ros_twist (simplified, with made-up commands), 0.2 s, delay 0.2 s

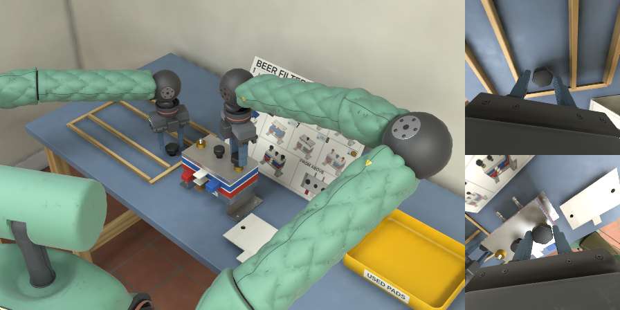R 674 -150 172, 0 0 -100, -73 -68 0, 40. L 823 112 36, -1 0 -100, 66 -75 0, 48. Camera -460 -528 1145, 73 26 -63, 32 -95 -1

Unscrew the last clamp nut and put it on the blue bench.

right_twist: {linear: {x: 0.000, y: 0.000, z: 0.000}, angular: {x: 0.00, y: 0.00, z: 1.99}}
right_gripper: {position: 0.028}
left_twist: {linear: {x: -0.018, y: 0.003, z: 0.108}, angular: {x: 0.00, y: 0.00, z: -0.37}}
left_gripper: {position: 0.048}
